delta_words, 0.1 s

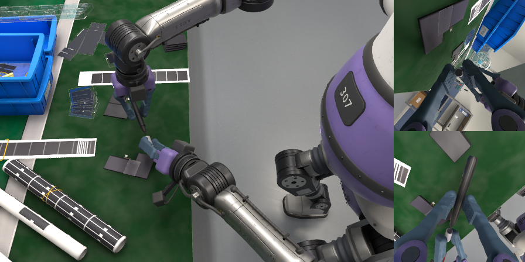R -114 677 565, 0 100 0, 93 0 37, 13. L -77 684 472, -62 38 68, -71 -64 -29, 13. Camera 1504, 3 80 60, 100 -4 0

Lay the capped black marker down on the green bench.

R right 0 close 10 L left 3 up 1 away 10 tipaway 0 close 10
